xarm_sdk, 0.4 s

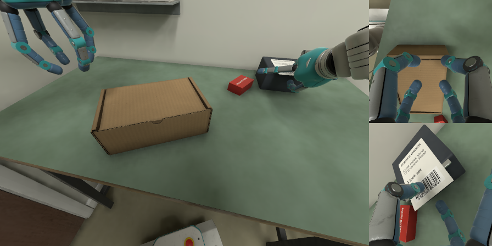R 427 -429 878, 72 -39 -58, -51 27 -82, 27, tips 0 -21 123, 96 0 109, 0 20 123, -92 0 112. L 449 104 966, -1 0 -100, 70 71 -1, 44, tips 0 29 123, 28 0 123, 0 -28 123, -28 0 123. Base. Head -16 46. Camera 154 -22 1063, 67 -19 -72, -27 -96 0
right.set_servo_cartesian([426.5, -429.4, 877.9, -125.2, -0.3, -118.3])
right.set_gripper_position(185)
right.move_thumb(0.0, -20.6, 122.9)
right.move_index(95.9, 0.0, 108.7)
right.move_middle(0.0, 20.2, 123.0)
right.move_ring(-92.2, 0.0, 112.1)
left.set_servo_cartesian([449.5, 104.1, 965.7, -179.7, -0.3, 135.2])
left.set_gripper_position(295)
left.move_thumb(0.0, 28.9, 123.3)
left.move_index(28.2, 0.0, 123.0)
left.move_middle(0.0, -28.3, 123.2)
left.move_ring(-28.3, 0.0, 123.2)
base.move(0.0, 0.0, 0.0)
head.move(-16.0, 46.0)

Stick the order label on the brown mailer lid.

right.set_servo_cartesian([437.4, -434.7, 879.0, -125.2, -0.3, -118.2])
right.set_gripper_position(145)
right.move_thumb(0.0, -17.6, 121.4)
right.move_index(95.0, 0.0, 109.6)
right.move_middle(0.0, 15.2, 121.0)
right.move_ring(-95.5, 0.0, 108.9)
left.set_servo_cartesian([449.2, 104.5, 965.8, -179.7, -0.4, 135.2])
left.set_gripper_position(296)
left.move_thumb(0.0, 28.6, 123.1)
left.move_index(28.5, 0.0, 123.1)
left.move_middle(0.0, -28.6, 123.2)
left.move_ring(-28.9, 0.0, 123.3)
base.move(-0.2, 0.0, 0.0)
head.move(-15.8, 46.1)
